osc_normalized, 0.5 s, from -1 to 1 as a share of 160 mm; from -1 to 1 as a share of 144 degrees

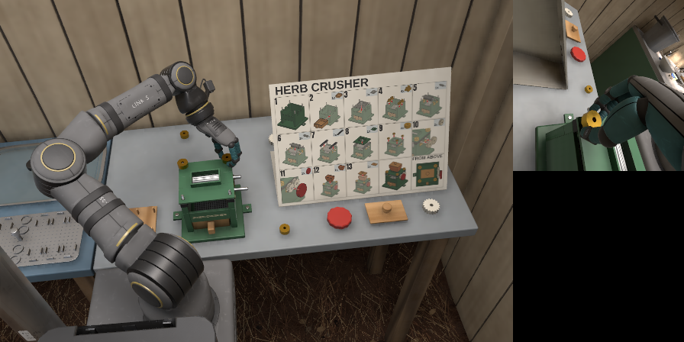R 399 -105 142, -1 0 -100, -68 -73 1, 20, tips 12 21 104, 18 55 105, 3 52 105. Base. Camera -371 -164 956, 66 0 -75, -6 -100 -5

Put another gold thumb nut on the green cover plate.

[0.005, 0.001, 0.004, 0.002, -0.001, 0.407, 0.23, 0.002, -0.032, 0.002, 0.000, 0.029, 0.001, -0.001, 0.048, 0.001, 0.000, 0.000, 0.000]
